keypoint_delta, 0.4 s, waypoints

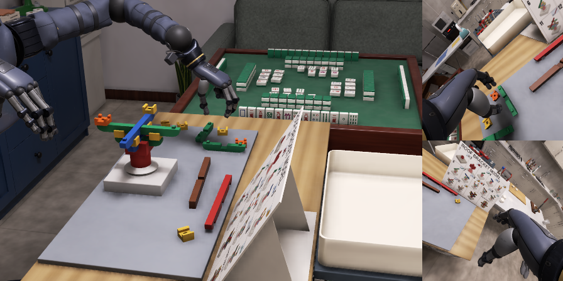R -347 414 1000, 0 100 0, 96 0 -28, 96, tips 15 -12 123, 21 106 124, 4 106 125, -13 107 122, -28 104 102. L 2 610 1553, 3 100 -2, -94 4 34, 46, tips 15 -16 124, 24 -77 126, 6 -77 125, -10 -40 66, -22 -39 60. Camera 743, -1 41 91, 100 2 0

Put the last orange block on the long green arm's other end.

R500499500 L565572530497501484505501525t500500500i500500500m500500500r500500500l500500500
